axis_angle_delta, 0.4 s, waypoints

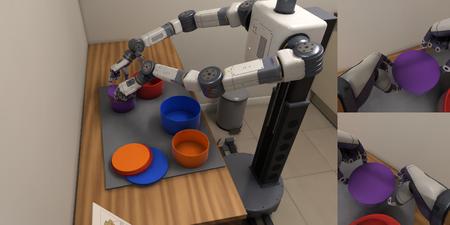R 722 -295 105, 10 31 -95, 98 13 15, 43, tips 10 7 124, 13 88 126, 6 44 68, -10 41 60, -21 40 55. L 706 -171 106, 18 -24 -95, -98 -15 -14, 44, tips 9 -6 124, 13 -86 125, 6 -44 67, -10 -42 60, -21 -40 54. Base. Camera 739 955 935, -17 -75 -64, -97 23 -1

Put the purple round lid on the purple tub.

right position: 0.5 0.7 -0.6; rotation: 0.00 0.99 0.11 4.7; gripper: 2.8; thumb: 0.5 0.5 0.0; index: 0.2 -0.4 0.0; middle: 0.0 0.0 0.0; ring: -0.1 0.0 0.0; little: 0.0 0.0 0.0
left position: 0.5 -0.5 -0.5; rotation: -0.23 0.97 -0.12 4.5; gripper: 3.0; thumb: 0.6 -0.5 0.1; index: 0.2 0.4 0.0; middle: 0.0 0.0 0.1; ring: 0.0 0.2 0.1; little: 0.1 0.0 0.0
base: 0.0 0.0 0.0
